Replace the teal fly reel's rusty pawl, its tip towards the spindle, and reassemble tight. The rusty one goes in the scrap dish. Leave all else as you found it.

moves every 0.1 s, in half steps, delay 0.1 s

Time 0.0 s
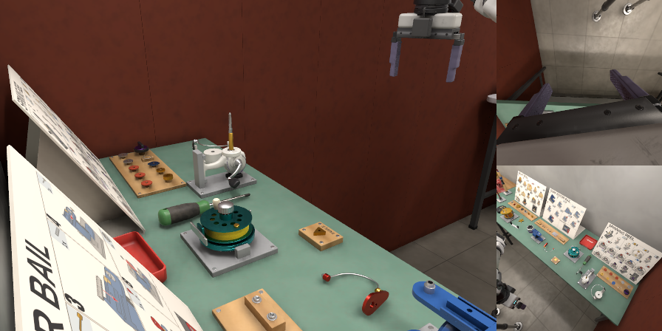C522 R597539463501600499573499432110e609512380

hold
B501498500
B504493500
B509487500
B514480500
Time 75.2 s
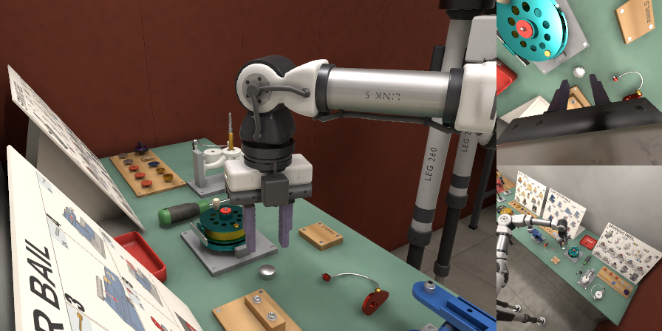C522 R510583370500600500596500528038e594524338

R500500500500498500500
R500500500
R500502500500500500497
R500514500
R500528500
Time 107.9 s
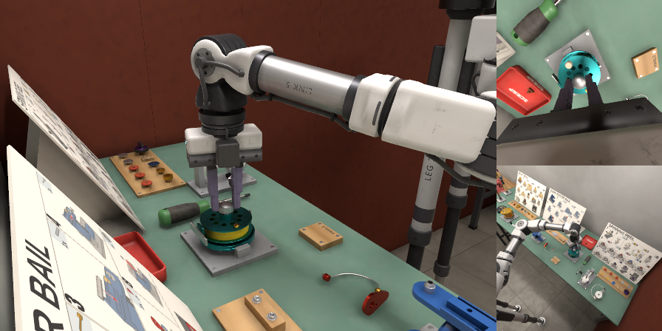C522 R494576390500600501599500513024e572533347

R500500498498608500500
R500500498498610498500
R500500498498610500500e500490502
R500502498498602500500e506480501
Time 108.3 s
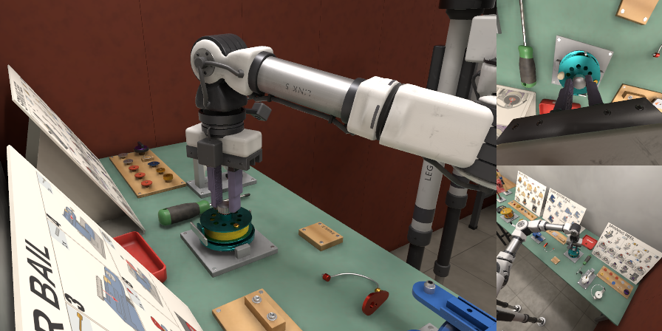C522 R494576390500600500573500432024e571534347

R500502498498566500500
R500502498500528500500
hold
hold
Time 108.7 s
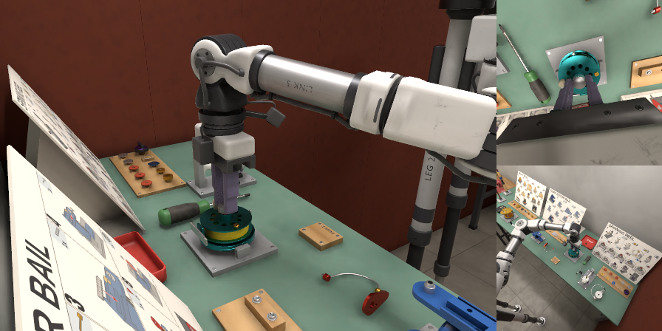C522 R494576390500600500551500414024e572532347

R500500500498500500516
hold
hold
hold
hold
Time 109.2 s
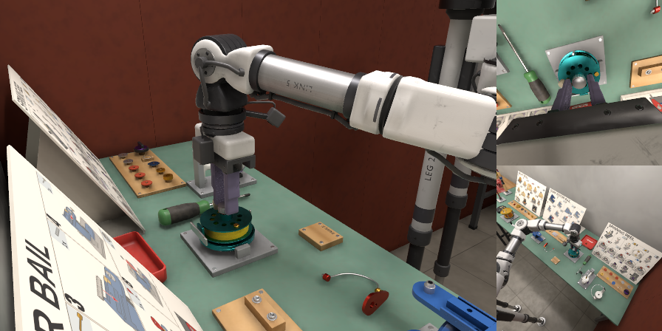C522 R494576390500600500551500414037e572532347

R500500500
R500498500
R500482500
R502462500502500500513
R506440505
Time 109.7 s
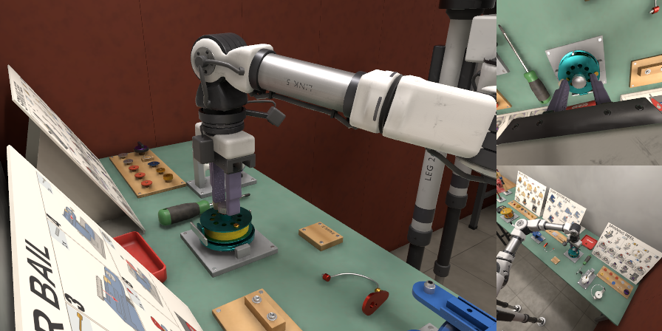C522 R494575390500600500551500414040e572531347

R513424507500500500526
R529418519
R542424526500500500530
R546440528
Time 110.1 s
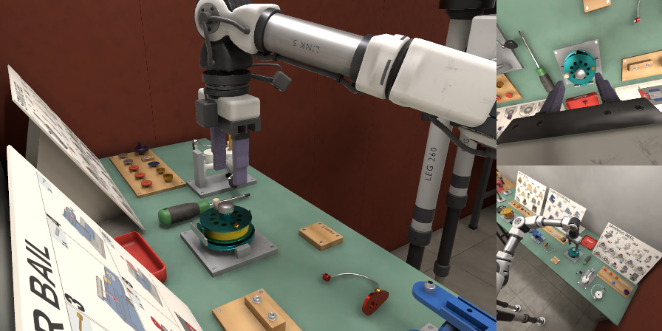C522 R497560392499600500551500414064e573524348

R542454526
R532470519
R521480512
R509490507500500498500
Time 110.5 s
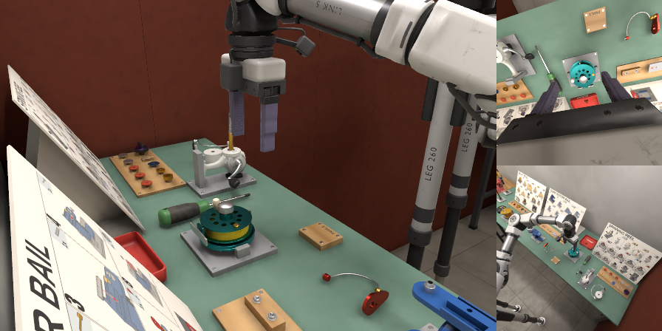C522 R505550397499600500551500414080e577518348

hold
R500500500
hold
hold
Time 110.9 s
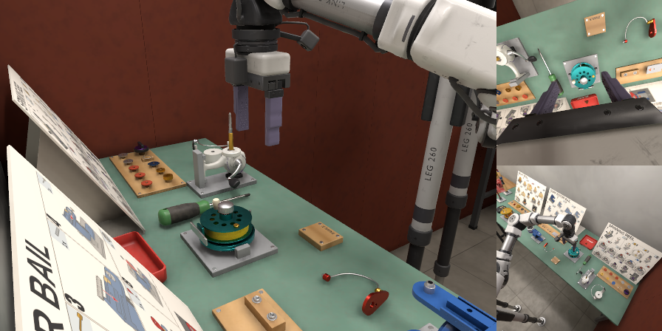C522 R507549398500600500551500414080e577518348

hold
hold
hold
hold
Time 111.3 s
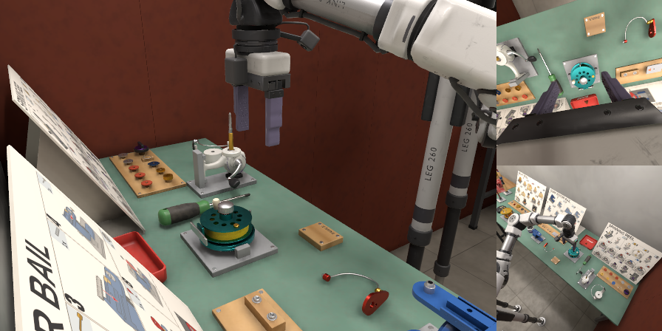C522 R507549398500600500551500414080e577518348

hold
hold
hold
hold
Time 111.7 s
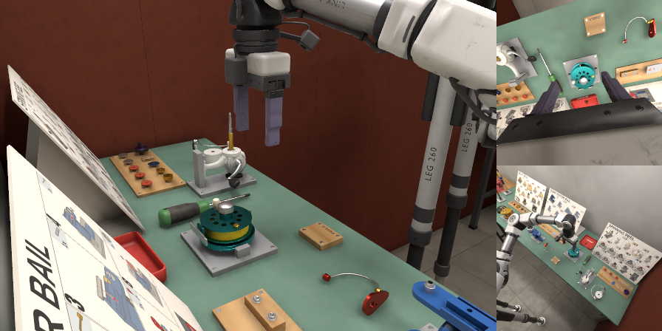C522 R507549398500600500551500414080e577518348

done
